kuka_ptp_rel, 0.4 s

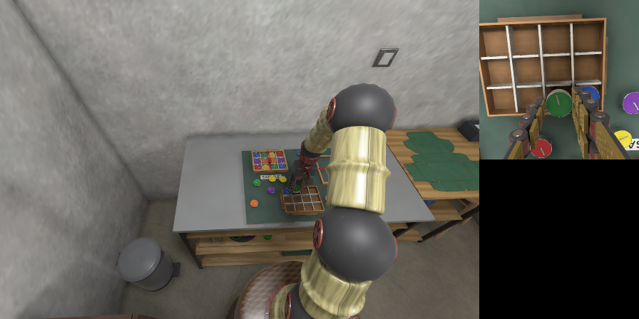R joints 31 21 35 95 1 29 -16, 487 -268 65, 0 1 -100, 27 96 1, 35. Torso joints 236. Base. Camera 50 164 943, 60 -20 -77, -32 -95 0

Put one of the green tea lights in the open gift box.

PTP_REL {A1 -0.03, A2 0.88, A3 0.35, A4 -0.49, A5 0.14, A6 -0.57, A7 -0.06}
GRIP(46.5)
